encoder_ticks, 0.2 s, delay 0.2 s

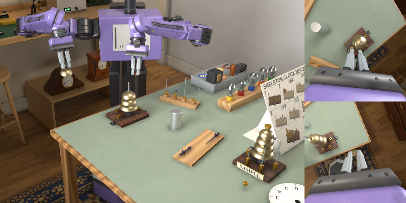R joints 129 82 76 118 67 101 -13, 479 -325 256, 42 15 -89, 34 -94 0, 15. L joints 99 19 102 96 47 117 18, 495 -20 220, 26 -9 -96, -35 -94 -1, 12. Torso joints 733. Base. Camera 2053 -203 917, -87 15 -47, 15 99 3
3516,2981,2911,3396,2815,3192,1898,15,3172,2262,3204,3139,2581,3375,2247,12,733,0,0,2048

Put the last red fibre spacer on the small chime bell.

3516,2982,2911,3396,2815,3192,1898,0,3153,2208,3198,3073,2582,3326,2211,0,733,0,0,2048
